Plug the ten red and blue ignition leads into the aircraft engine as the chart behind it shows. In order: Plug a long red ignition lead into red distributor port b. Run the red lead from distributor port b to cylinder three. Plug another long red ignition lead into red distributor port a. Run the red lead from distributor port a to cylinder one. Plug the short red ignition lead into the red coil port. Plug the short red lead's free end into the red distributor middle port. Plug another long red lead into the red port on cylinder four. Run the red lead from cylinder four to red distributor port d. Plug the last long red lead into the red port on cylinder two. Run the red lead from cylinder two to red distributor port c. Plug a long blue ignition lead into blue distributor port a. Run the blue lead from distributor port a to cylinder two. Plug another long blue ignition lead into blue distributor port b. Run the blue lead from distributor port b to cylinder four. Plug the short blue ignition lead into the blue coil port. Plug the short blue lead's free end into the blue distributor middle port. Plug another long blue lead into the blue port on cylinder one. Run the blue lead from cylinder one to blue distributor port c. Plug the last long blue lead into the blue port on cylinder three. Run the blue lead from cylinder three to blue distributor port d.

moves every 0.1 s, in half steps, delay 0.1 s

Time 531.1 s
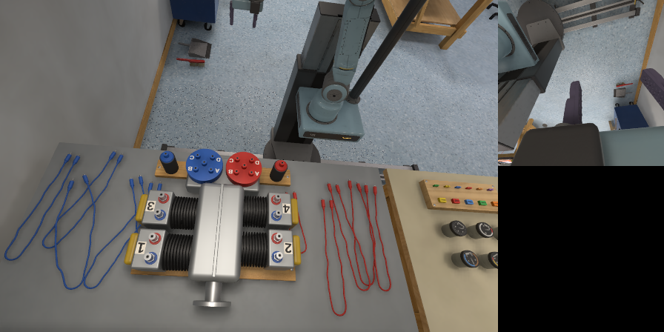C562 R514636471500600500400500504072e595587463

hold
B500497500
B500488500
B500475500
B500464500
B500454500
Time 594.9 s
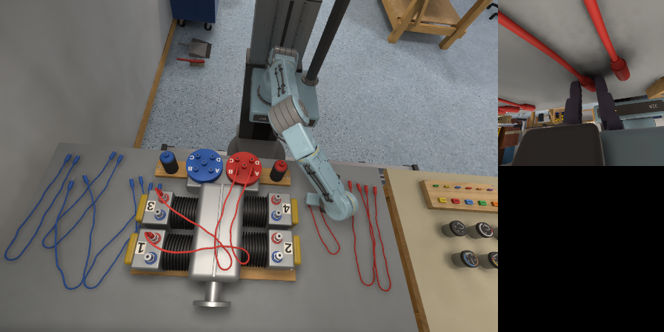C562 R591719335504588547400500510018e540633364

R499500503536500496500
R499500503536500496500
R499502503534500497500
R502504503532500498500
R501502502521500498500
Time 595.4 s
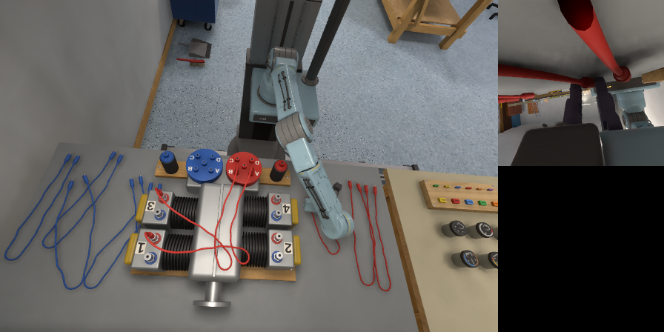C562 R591719335507569572400500510018e547646360

hold
R498500501
hold
hold
hold
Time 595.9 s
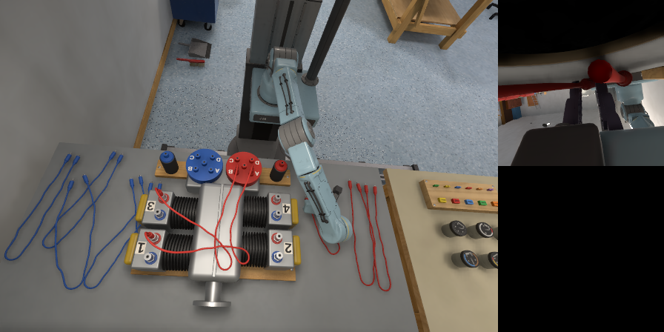C562 R591719335507564576400500510018e550650360

R500500500500500500491
R500500500500500500491
R500500500500500500492
R500500500500500500493
R500480500500500500493
R500444500500500500493
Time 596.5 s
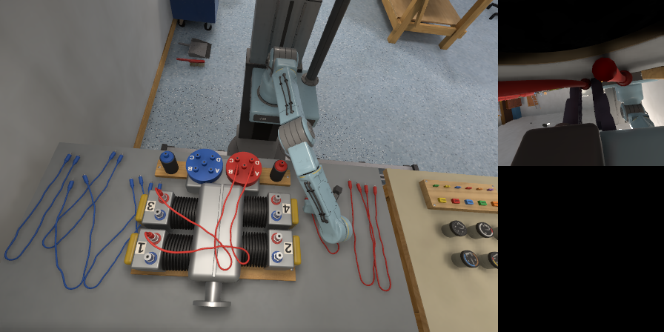C562 R591719335507564576400500510013e550650360

R497416502494498499500e482436512
R491410504488494496500
R484412505478492493500
R481418508473490492500
R478426510468488492500
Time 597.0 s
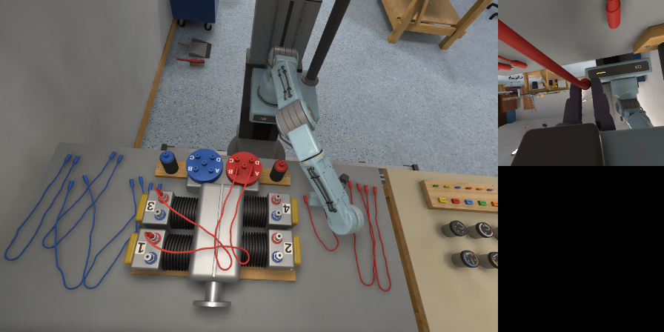C562 R589699336507571570400504506013e544632364

R479428509467488490500e453412545
R478432510467488490500e453422548
R475440509467486490500
R474450512467486490500
R473458513467488490500
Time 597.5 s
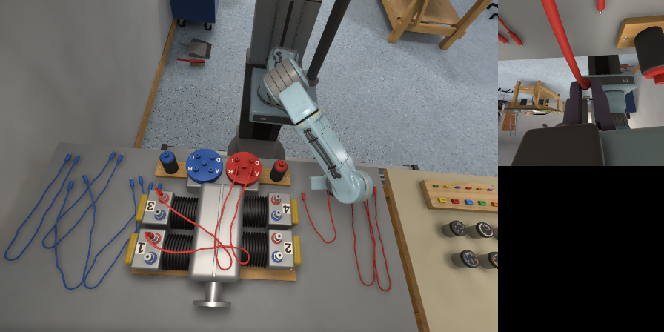C562 R583681339507588547401512492013e532609376

R470468513467488490500
R468474514467488490500
R469480515468488492500
R468486516468488492500e452462558
R467492515467488490500
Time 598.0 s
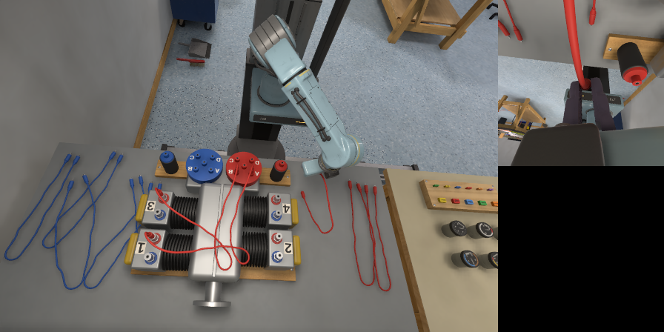C562 R575672343511598519404516476013e521594393

R463496517467486490500
R464498519467486490500
R466502518467488490500
R463504520467488490500
R463506520467488490500
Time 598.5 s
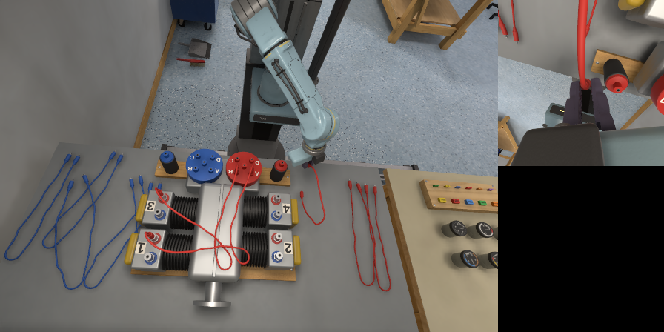C562 R565672347520598490410514459013e508586409

R463506520467488490500
R464506519467488490500
R463508520467486490500
R464506521467486490500
R465512520468488492500
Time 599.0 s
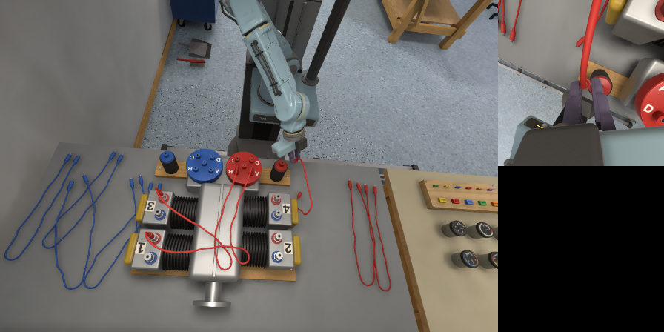C562 R555673352531588465417508445013e499583425

R469522518471490493500
R480522513478492493500
R492510506
hold
hold
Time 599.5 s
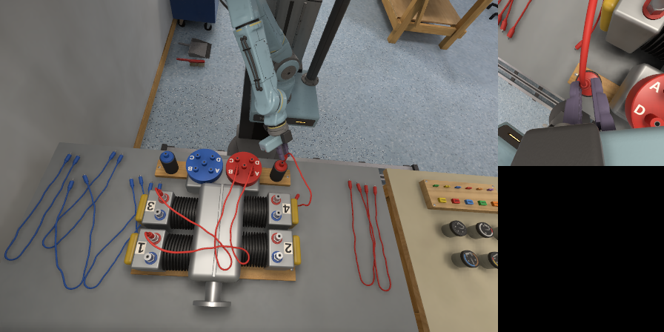C562 R549677356540577450422500438013e498580432

hold
hold
hold
R501506502502500499500
R501512502
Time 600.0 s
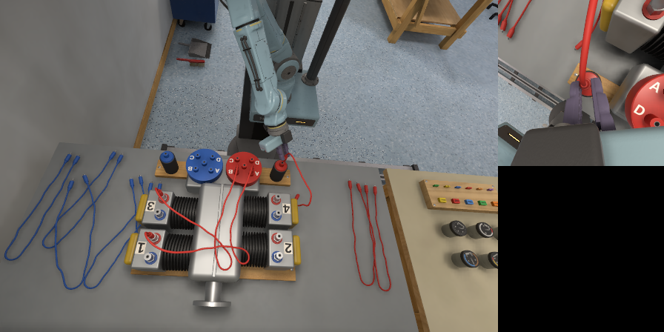C562 R549677356540577450422500438013e498580432

R500514500
R500512500
R501514502
R501516502
R500516500
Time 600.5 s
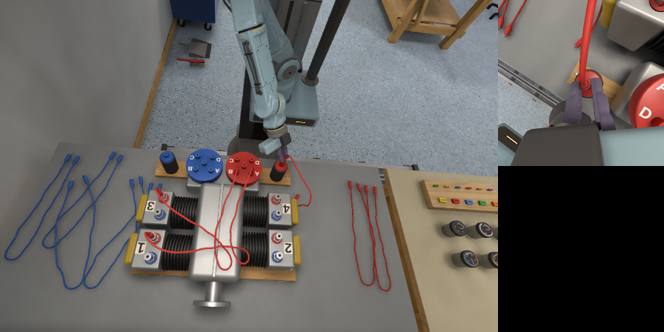C562 R549681357540577450422501438013e501580428

R500518500
R500520500
R500520500
hold
hold
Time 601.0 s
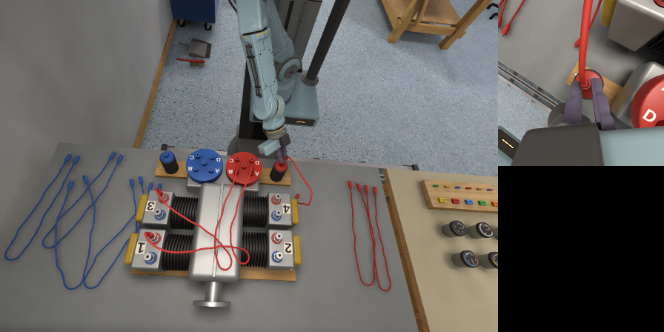C562 R549683357541576449422500438013e506579425

R500506500
R500500500
R500498500
hold
hold
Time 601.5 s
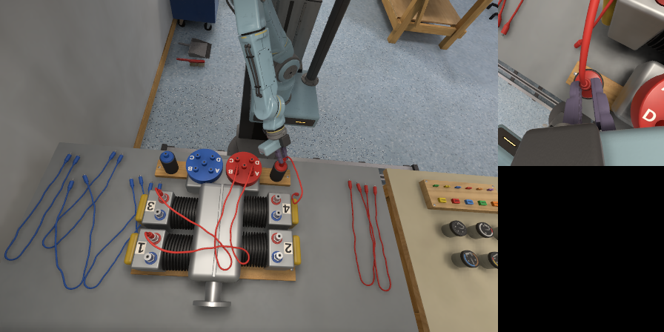C562 R549683357540577450422501438013e504579426

R500504500
R500510500
R500514500
R500516500
hold
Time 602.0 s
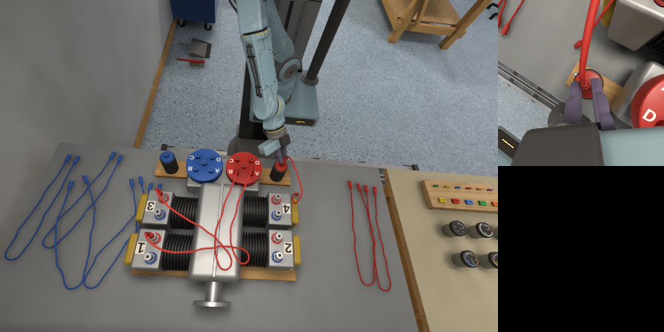C562 R549683357541576449422500438013e506579425

hold
R500514500
R499512498
hold
hold
R500504500
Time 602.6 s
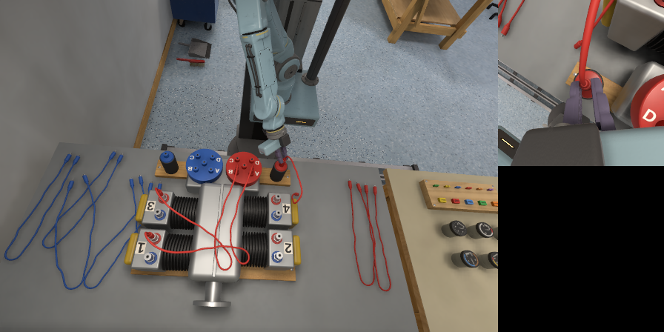C562 R549683357541576449422500438013e505579425

R500498500
R500496500
hold
hold
R500496500500500500510
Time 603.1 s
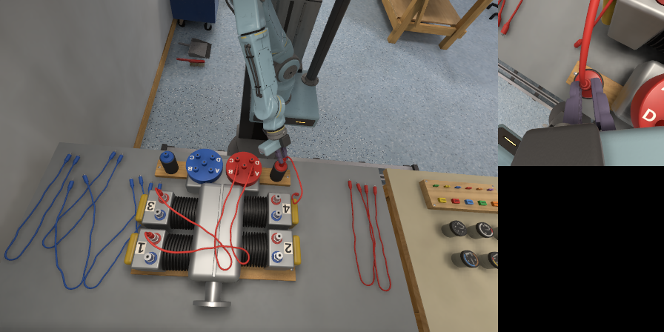C562 R549683357540577451422501438013e504579426

R500496500500500500508
hold
hold
hold
R499500503
R500498507
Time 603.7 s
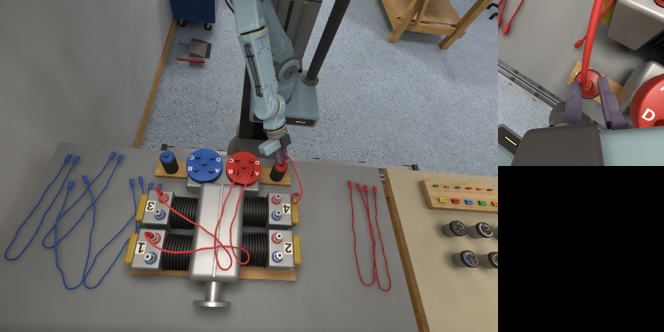C562 R549683357540577451422501438021e503579426

R498484511
R493470514
R488462515e420532557
R488454518502502499500e411544561
R487440528507510500500e435530572
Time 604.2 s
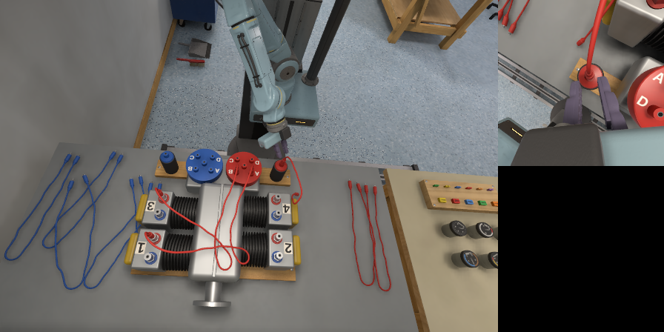C562 R547676360540577451421501438021e494582435

R495434544513516501500e472506574
R503440548518522502500e504484567
R507450551523528502500e526474557
R513456549523530502500
R512458547523528502500
